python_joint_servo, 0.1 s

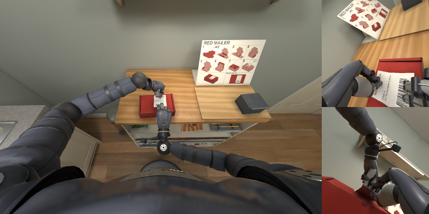R joints 15 19 -77 101 93 76 -80, 456 5 976, 93 4 -38, 38 -2 93, 0, tips 14 40 124, 23 50 126, 6 51 124, -10 43 56, -22 42 50. L joints 56 28 -70 96 49 -59 19, 547 9 961, 1 -1 -100, -70 72 -2, 0, tips 15 -47 122, 25 -46 124, 6 -47 124, -10 -43 57, -21 -42 52. Torso joints 797. Base. Head 0 57. Camera 118 0 1495, 54 0 -84, 0 -100 0
right.servo_j([0.263, 0.332, -1.347, 1.768, 1.616, 1.328, -1.398])
right.gripper.move(0.000)
right.move_thumb(0.014, 0.040, 0.124)
right.move_index(0.023, 0.050, 0.126)
right.move_middle(0.006, 0.051, 0.124)
right.move_ring(-0.010, 0.043, 0.056)
right.move_little(-0.022, 0.042, 0.050)
left.servo_j([0.969, 0.482, -1.214, 1.683, 0.851, -1.035, 0.327])
left.gripper.move(0.000)
left.move_thumb(0.015, -0.047, 0.122)
left.move_index(0.025, -0.046, 0.124)
left.move_middle(0.006, -0.047, 0.124)
left.move_ring(-0.010, -0.043, 0.057)
left.move_little(-0.021, -0.042, 0.052)
torso.move(0.797)
base.move(0.000, 0.000, 0.000)
head.move(-0.002, 0.998)

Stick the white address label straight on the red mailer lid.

right.servo_j([0.267, 0.340, -1.346, 1.772, 1.622, 1.318, -1.392])
right.move_thumb(0.015, 0.051, 0.120)
right.move_index(0.021, 0.043, 0.123)
right.move_middle(0.005, 0.046, 0.121)
right.move_little(-0.021, 0.041, 0.051)
left.servo_j([0.958, 0.479, -1.225, 1.666, 0.852, -1.030, 0.319])
left.move_thumb(0.019, -0.075, 0.106)
left.move_index(0.019, -0.035, 0.118)
left.move_middle(0.005, -0.034, 0.116)
left.move_ring(-0.011, -0.043, 0.055)
left.move_little(-0.021, -0.042, 0.050)
